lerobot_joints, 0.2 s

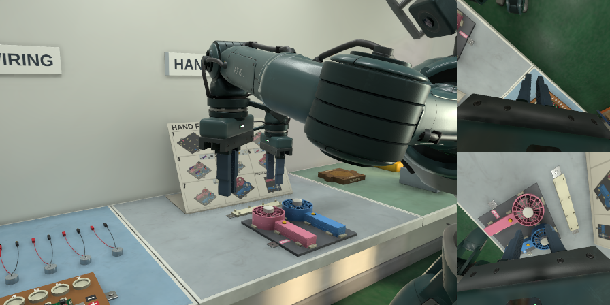R joints 98 27 -101 102 -85 81 29, 433 -73 141, 0 0 -100, 71 -70 0, 45. L joints 108 73 -94 117 100 -99 44, 380 328 233, 1 0 -100, 0 100 0, 12. Torso joints 385. Base. Camera 120 847 417, 44 -88 -21, -89 -45 1
{"right_j1.pos": 97.6, "right_j2.pos": 27.1, "right_j3.pos": -101.1, "right_j4.pos": 102.1, "right_j5.pos": -84.8, "right_j6.pos": 81.3, "right_j7.pos": 28.6, "right_grip.pos": 41, "left_j1.pos": 107.6, "left_j2.pos": 73.4, "left_j3.pos": -94.3, "left_j4.pos": 117.1, "left_j5.pos": 100.0, "left_j6.pos": -98.6, "left_j7.pos": 44.1, "left_grip.pos": 11, "t1.pos": 384.6, "forward.pos": 0.0, "left.pos": 0.0, "turn_left.pos": 0.0}

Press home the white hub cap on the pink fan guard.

{"right_j1.pos": 101.8, "right_j2.pos": 35.5, "right_j3.pos": -100.7, "right_j4.pos": 108.1, "right_j5.pos": -81.9, "right_j6.pos": 83.7, "right_j7.pos": 26.0, "right_grip.pos": 73, "left_j1.pos": 107.8, "left_j2.pos": 73.3, "left_j3.pos": -94.2, "left_j4.pos": 117.0, "left_j5.pos": 100.1, "left_j6.pos": -98.8, "left_j7.pos": 44.2, "left_grip.pos": 11, "t1.pos": 383.2, "forward.pos": 0.2, "left.pos": 0.1, "turn_left.pos": 0.0}
